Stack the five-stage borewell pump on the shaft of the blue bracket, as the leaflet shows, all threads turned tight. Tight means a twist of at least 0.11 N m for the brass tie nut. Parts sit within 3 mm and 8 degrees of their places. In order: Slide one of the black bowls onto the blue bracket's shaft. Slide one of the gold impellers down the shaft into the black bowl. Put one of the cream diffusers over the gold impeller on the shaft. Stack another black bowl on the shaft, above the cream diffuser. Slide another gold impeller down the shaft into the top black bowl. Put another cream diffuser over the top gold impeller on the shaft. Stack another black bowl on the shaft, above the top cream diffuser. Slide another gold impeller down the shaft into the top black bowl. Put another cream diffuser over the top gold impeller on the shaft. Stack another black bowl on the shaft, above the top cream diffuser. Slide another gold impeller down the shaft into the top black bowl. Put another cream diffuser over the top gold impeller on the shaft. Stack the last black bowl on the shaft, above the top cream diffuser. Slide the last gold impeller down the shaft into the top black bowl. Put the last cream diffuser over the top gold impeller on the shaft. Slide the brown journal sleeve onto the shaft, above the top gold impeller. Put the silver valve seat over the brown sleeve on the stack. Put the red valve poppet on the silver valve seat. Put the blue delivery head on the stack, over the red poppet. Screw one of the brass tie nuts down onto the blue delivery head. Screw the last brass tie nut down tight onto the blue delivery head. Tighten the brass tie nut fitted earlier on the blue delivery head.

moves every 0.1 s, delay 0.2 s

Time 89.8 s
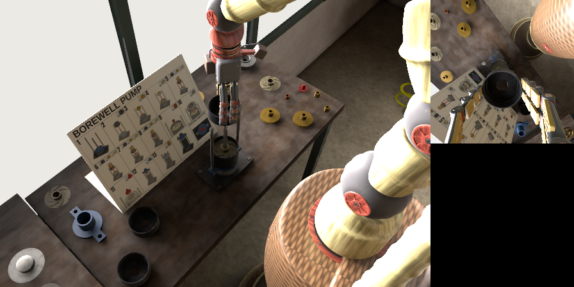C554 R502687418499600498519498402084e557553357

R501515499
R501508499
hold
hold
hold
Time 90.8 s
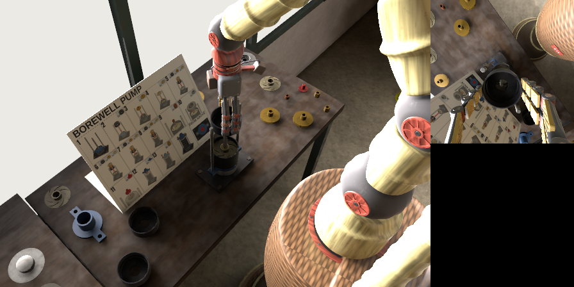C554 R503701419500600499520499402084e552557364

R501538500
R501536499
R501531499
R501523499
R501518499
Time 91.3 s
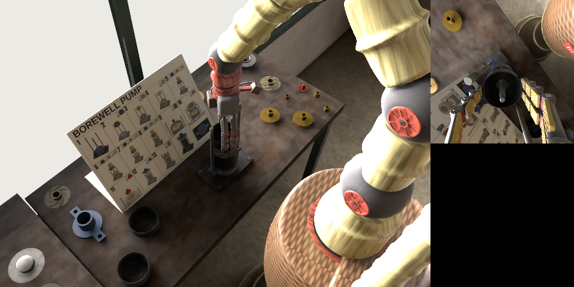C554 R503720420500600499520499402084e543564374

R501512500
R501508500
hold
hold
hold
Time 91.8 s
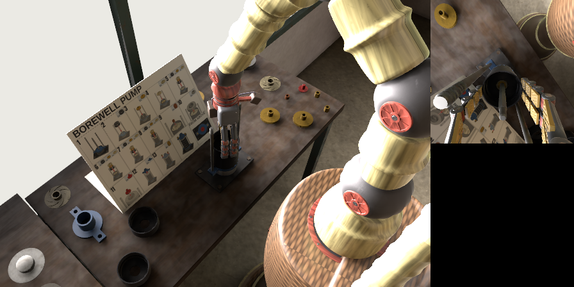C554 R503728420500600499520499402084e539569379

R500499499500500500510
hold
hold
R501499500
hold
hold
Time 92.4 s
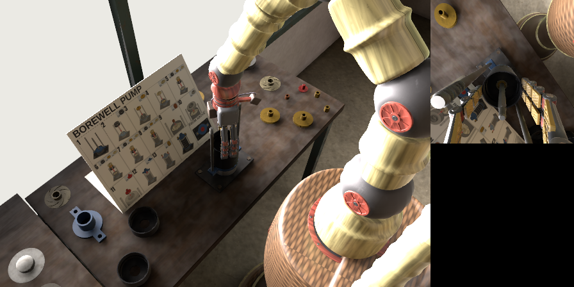C554 R503728419500600499520499402089e539569379

R501497499
R501491499
R501483500
R501470500
R502460499
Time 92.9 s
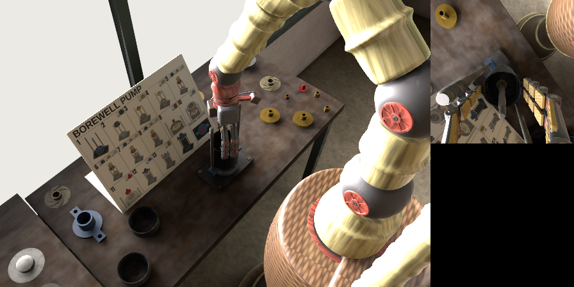C554 R503726420500600499520499402094e539568378

R502452500
R503449502
R505451506
R508457510
R512463514499502500500
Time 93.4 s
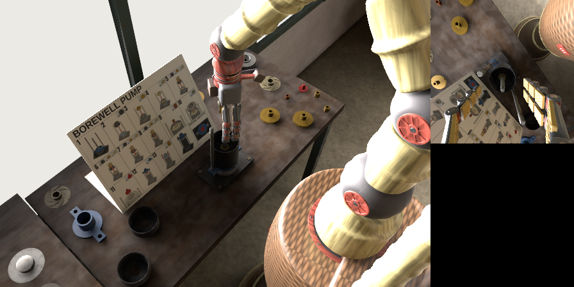C554 R503705420499600500520500402094e549559367

R515468518500504500500
R521474524500508499500
R525479529500511499500
R529483534500513499500
R530486536500513499500
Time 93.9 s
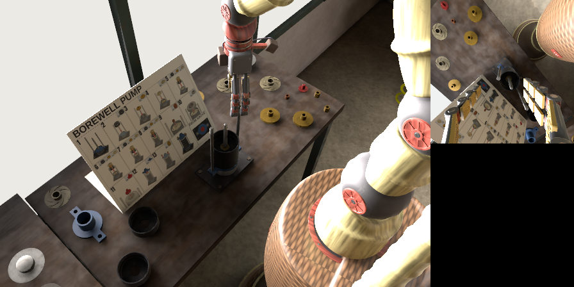C554 R511689429499600499512499401094e557554362

R528489534500512499500
R524494529500511499500
R520505523501510499500
R518517520501510499500
R517533519501511499500
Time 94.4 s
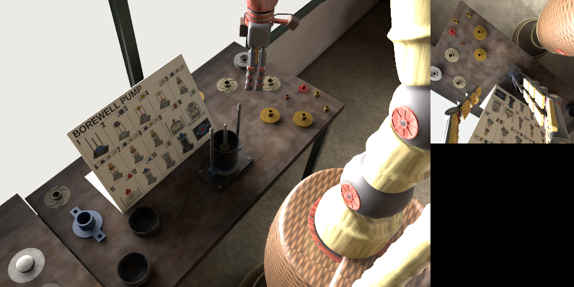C554 R523684446499600498491498400094e560555368

R517543521501514500500
R518550520501516500500
R518551520501516500500
R518552520501516499500
R517552519502516499500
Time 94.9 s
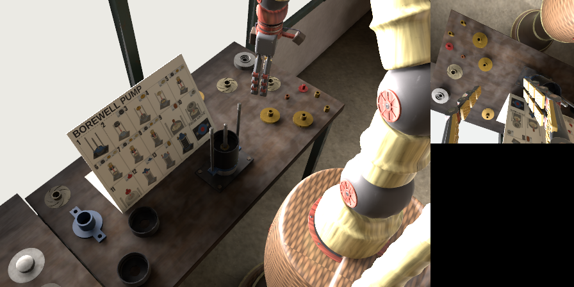C554 R532703457499600498469498405094e558562383

R517552519502516500500
R516550518502516500500
R515547516501515500500
R513541514501513500500
R510534511501510500500
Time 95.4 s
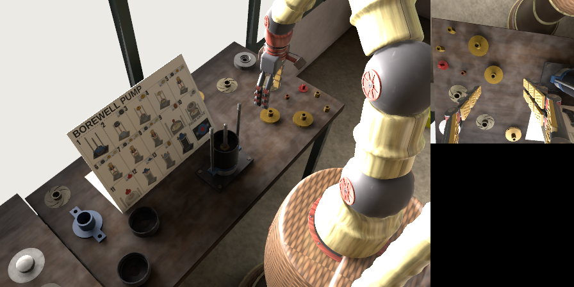C554 R540730467500600499444499417094e556576403

R507527508502507500500
R505518504
R503511502
R501505499
hold
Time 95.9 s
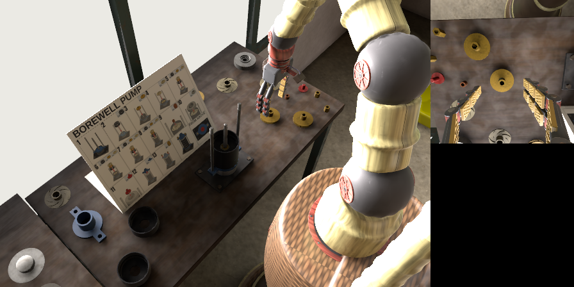C554 R545745473500600500433499425094e557588415

hold
R500498499
hold
hold
hold
R500498498
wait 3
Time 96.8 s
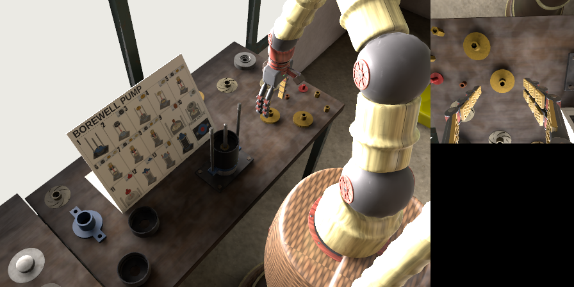C554 R545746473500600500433500425094e557589416

R500504499500501500460
R500510499500501500460
R500515498500501500460
R500516499500501500500
R500513499
R500509499501501500460
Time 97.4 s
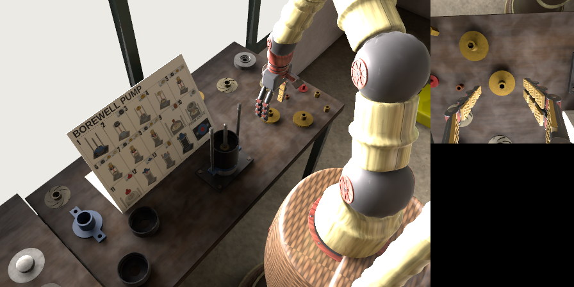C554 R544751472500600500433500426094e556592418

R500503499501500500460
R500500498500500500460
R500498499500500500465
hold
hold
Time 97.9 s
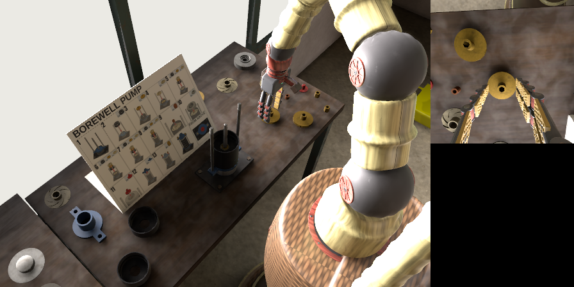C554 R544755472500600500432500427057e556595420

hold
hold
hold
R501498498500500500464
hold
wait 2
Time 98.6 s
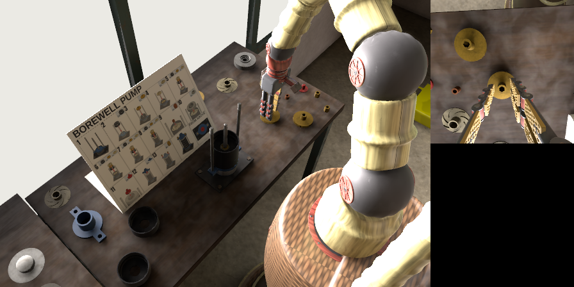C554 R544754472500600500432500427036e556595420

hold
hold
hold
hold
hold
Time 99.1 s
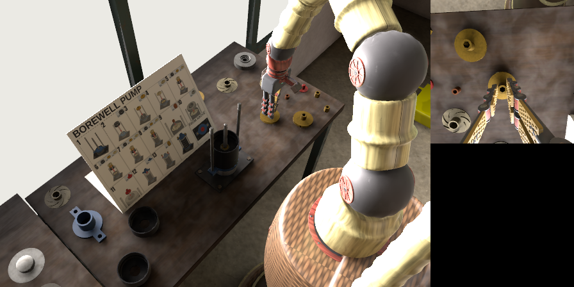C554 R544754472500600500432500427018e556595420

hold
R500495499
R500488499
R500475500
R500462499
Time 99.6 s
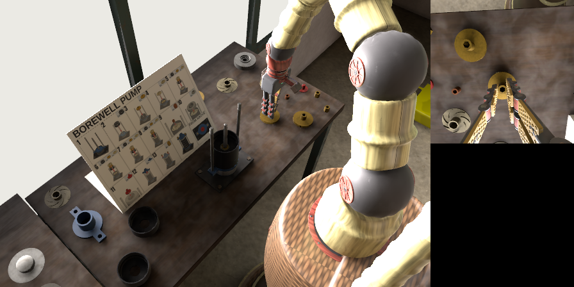C554 R544754472500600500432500427018e556595420

R499450498
R498443495
R494441491
R489442485
R484444479
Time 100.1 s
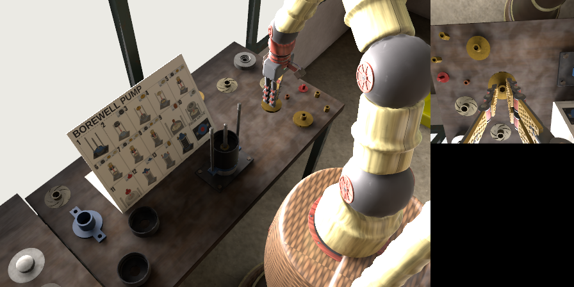C554 R544739472500600500432500427018e558582410

R481445476
R480447473
R479447473
R480447474
R481448475
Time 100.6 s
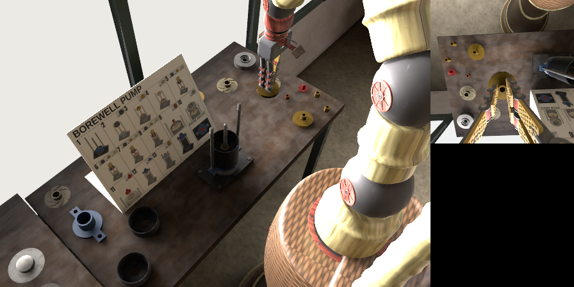C554 R536709462500600501432501427018e558566389

R481454475
R482461476
R481473475
R478485473
R474496466
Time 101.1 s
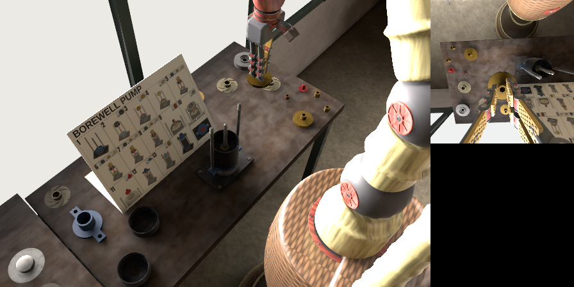C554 R527685450500600501432500427018e560556370

R469500460
R467502456
R467502458
R472508463
R478517471
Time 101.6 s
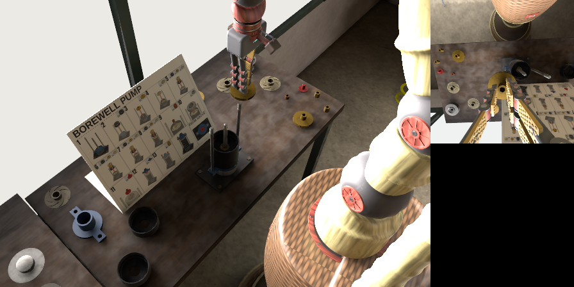C554 R513683433501600500432501427018e560553360

R486525481
R493527491
R498523496
R501516499
R501508499
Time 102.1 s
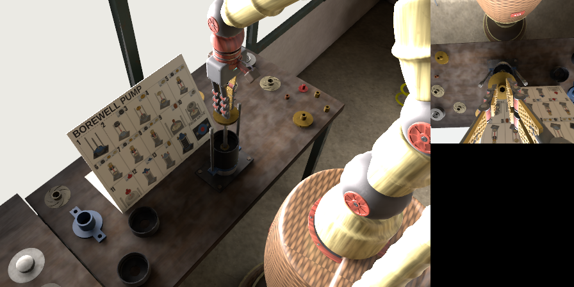C554 R503691420501600500432500427018e555555360

R502503499
hold
R501498500
hold
hold
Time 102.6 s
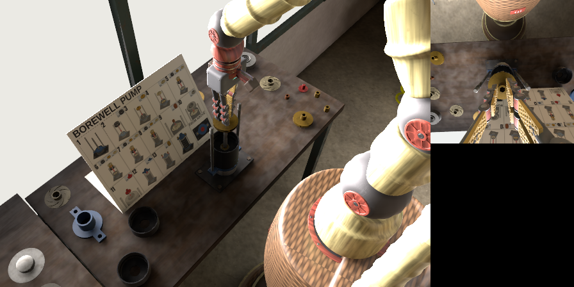C554 R503697419500600500432500427018e553556362

hold
hold
R502499500
hold
hold
hold
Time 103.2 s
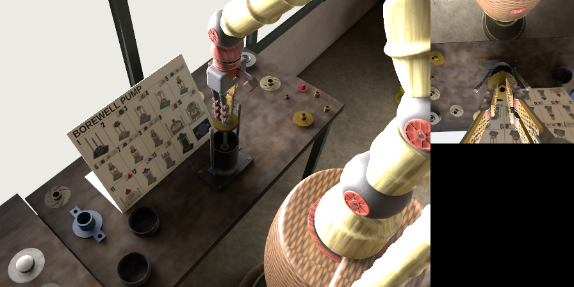C554 R503698420500600500432500427018e553556362

R501504500
R501510499
R501516499
R500517500
R501523500
R501528499
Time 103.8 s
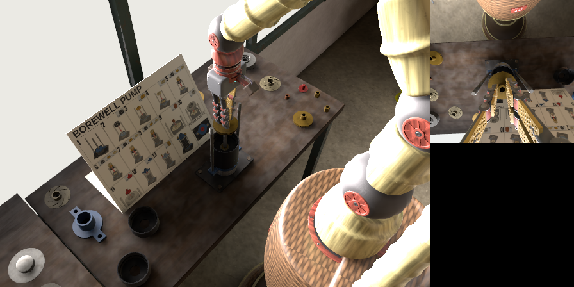C554 R503702420500600500432500427018e551558364

R501534499
R501536499
R500532500
R500524500
R500515500
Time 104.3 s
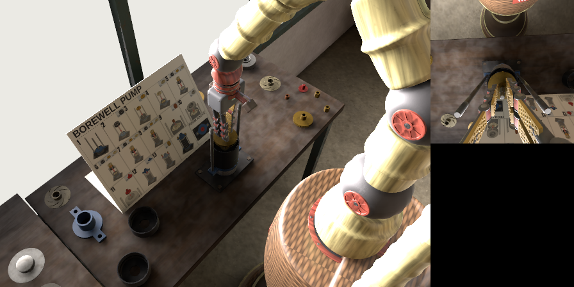C554 R503715419500600499432500427018e544564373

R500509499
R500504499
hold
hold
R500499500500500500511
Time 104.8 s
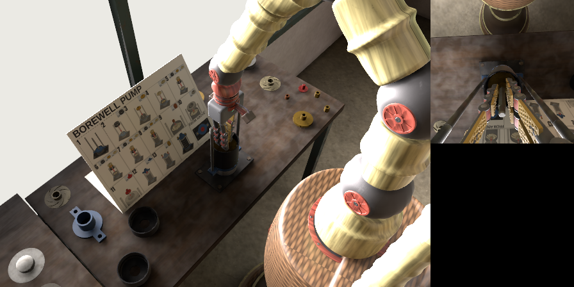C554 R503726419500600500432500427018e540568377

hold
hold
hold
hold
hold
R502494499
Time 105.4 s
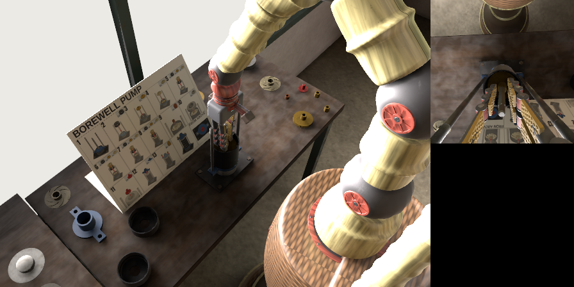C554 R503726420500600500432500427029e540568378

R502487499
R501476499
R501465499
R501454500
R501445500
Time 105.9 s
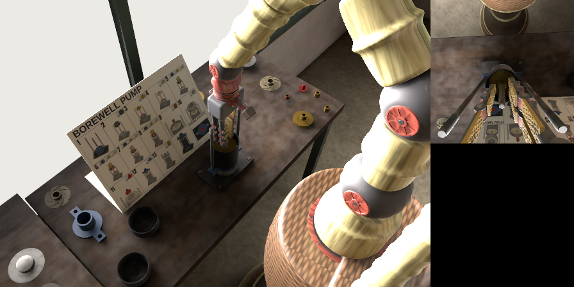C554 R503720420500600500432500427029e542566375

R501443500
R501446500
R501455502
R501464507
R501479515
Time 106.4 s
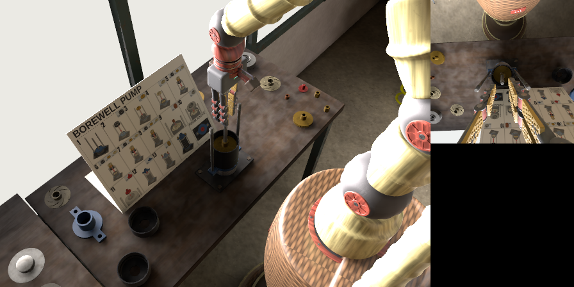C554 R503694420500600500432500427029e554556361

R502495525
R503511535
R504522543
R504528547
R504531548
